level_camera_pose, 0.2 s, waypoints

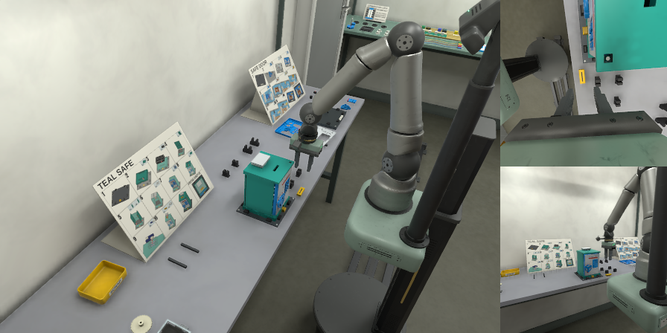R 225 849 1116, 0 100 0, -89 0 45, 38. Camera 989, 2 61 79, 100 -3 0
R556712529500600500411500545038

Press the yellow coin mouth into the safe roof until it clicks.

R558723529500600500411500545038
